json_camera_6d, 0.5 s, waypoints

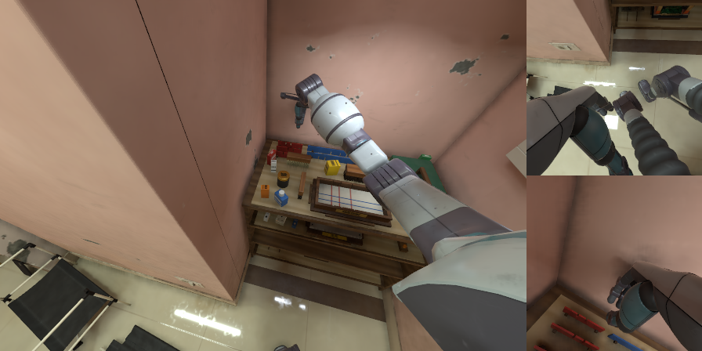R 182 -270 959, 0 67 75, 24 -72 65, 15, tips 21 40 153, 34 76 154, 9 76 154. L -126 646 501, 32 95 0, 25 -8 -96, 119, tips 21 14 152, 30 -130 154, 6 -130 154. Base. Camera 1477, 0 -66 -75
{"right": {"position": [0.182, -0.270, 0.959], "rotation": [-0.970, -0.182, 0.160, 0.243, -0.724, 0.646], "gripper": 0.015, "thumb": [0.021, 0.040, 0.153], "index": [0.034, 0.076, 0.154], "middle": [0.009, 0.076, 0.154]}, "left": {"position": [-0.126, 0.646, 0.501], "rotation": [0.913, -0.309, 0.265, 0.251, -0.083, -0.964], "gripper": 0.119, "thumb": [0.021, 0.014, 0.152], "index": [0.030, -0.130, 0.154], "middle": [0.006, -0.130, 0.154]}, "base": [0.000, 0.000, 0.000]}

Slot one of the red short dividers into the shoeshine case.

{"right": {"position": [0.181, -0.195, 1.043], "rotation": [-0.970, -0.182, 0.159, 0.242, -0.726, 0.643], "gripper": 0.015, "thumb": [0.021, 0.040, 0.153], "index": [0.034, 0.075, 0.154], "middle": [0.009, 0.076, 0.154]}, "left": {"position": [-0.126, 0.646, 0.501], "rotation": [0.913, -0.309, 0.265, 0.251, -0.084, -0.964], "gripper": 0.119, "thumb": [0.021, 0.013, 0.152], "index": [0.030, -0.130, 0.154], "middle": [0.006, -0.130, 0.154]}, "base": [0.000, 0.000, 0.000]}
